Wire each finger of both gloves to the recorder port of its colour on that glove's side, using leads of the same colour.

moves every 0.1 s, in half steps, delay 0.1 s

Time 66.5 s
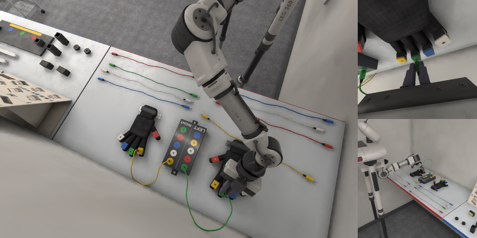C573 R528658226462574445582500443011e502580327

R500538502502500500500
R500538500
R500530502
R500518502
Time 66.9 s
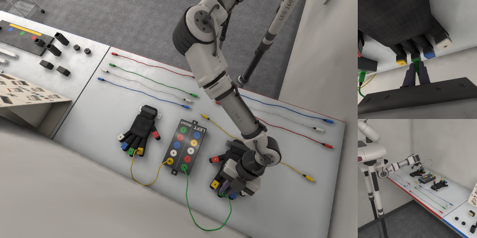C573 R528660226461573444582500443011e503581326

R500508502
R500506502
hold
hold
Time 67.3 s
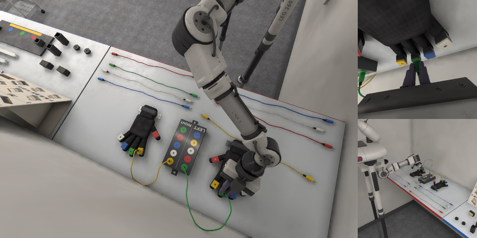C573 R528660226462574445582500443011e502581326

R502506502502500498510
hold
hold
hold
hold
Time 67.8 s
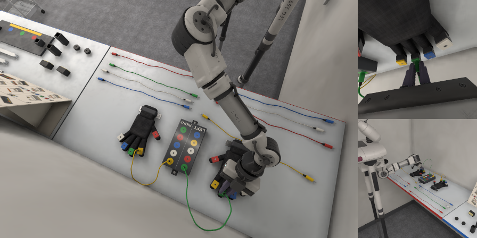C573 R528660226462574445582500443019e502581326

hold
R506490506502502498500
R513468517506506496500
R518442533510512493500e501456510
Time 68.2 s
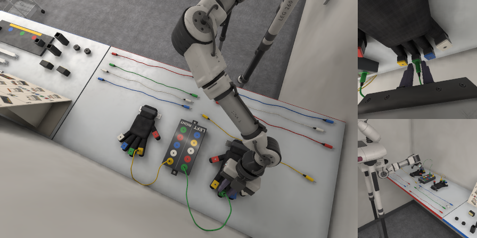C573 R528659227462575446582500443021e502581326

R519426553515520489500e499444516
R510430569519524485500e488448525
R491452578521528481500e474464532
R473476582521528477500e461478540
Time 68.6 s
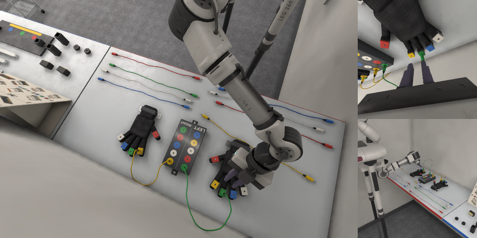C573 R531646238463584460574500432021e501572330

R459490584521530477500e451488547
R455498585519530477500e449492551
R455500585520530475500
R455500585518528473500
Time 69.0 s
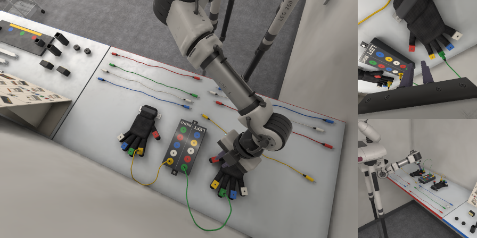C573 R524643255471593478559500419021e492568338

R455500585516528473500
R455502585516528473500e448502571
R457500584514528473500
R457498582512528471500
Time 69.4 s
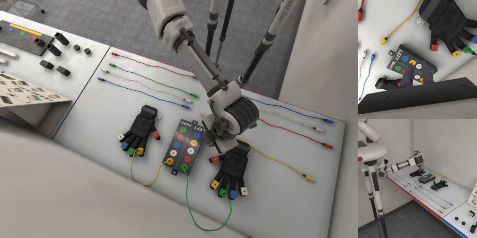C573 R514643272487599493542499409021e481569352

R457500584512528471500
R455500583510530471500
R455500583508530470500e460520598
R457500584506528470500e466520602
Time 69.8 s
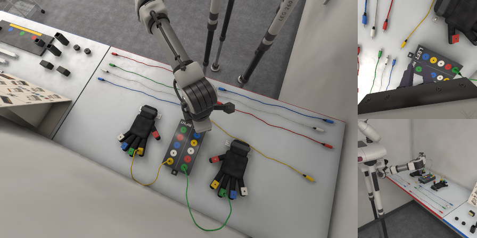C573 R505643289506600501523499403021e471572369

R457498582506526470500e472524604
R457498582504528470500e477530607
R455500581502528468500e483536611
R457502580500528470500e491534610
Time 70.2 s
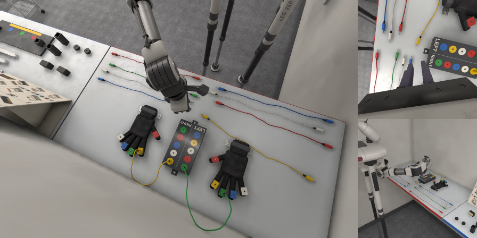C573 R496642305527596500503499400021e465577391

R459504576500526470500
R466512566498526472500
R471522554496526472500
R480538539496524474500
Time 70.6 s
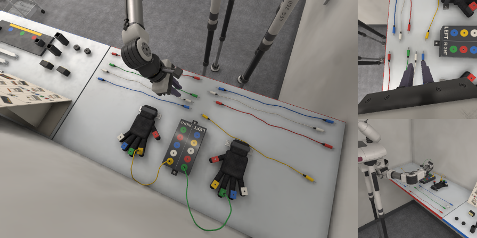C573 R488644320546588492484499401021e464585412

R487554521495522476500
R494560508495520480500e508560533
R498552502495516484500e507548520
R500536500497510490500e505530514
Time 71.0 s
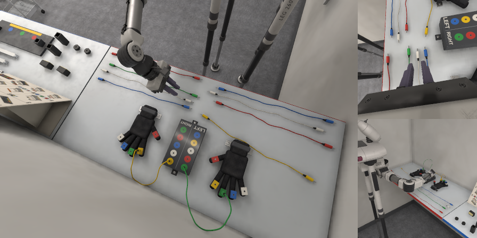C573 R486654324558579481469499405021e465598423

R502522500498506494500e502518504
R500508500e502508504
Re500500500
hold
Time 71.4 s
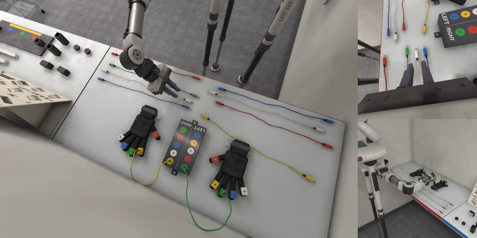C573 R486658324560577477465500406021e466602425

hold
hold
R516506495498502494500
R533514488495504488500
R543524485493506484500
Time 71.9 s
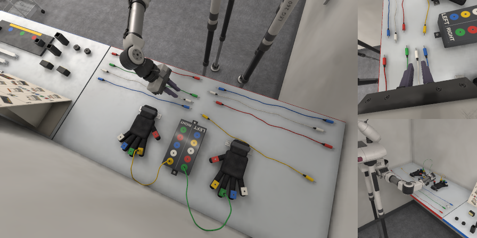C573 R487658324561576477465500406021e466603425

R543528485493508484500
R537530486495506488500
R527530490496504492500
R516528493
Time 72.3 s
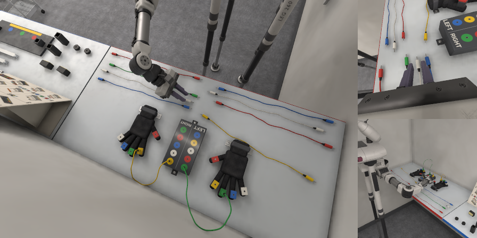C573 R495664321568568471461500408021e467612426

R510526497
R504516498
hold
hold
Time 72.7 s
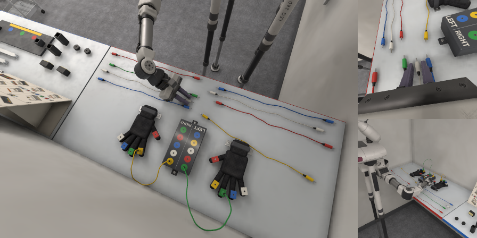C573 R497669320568566470460500408021e468616426

R500500500500500500479
hold
hold
hold
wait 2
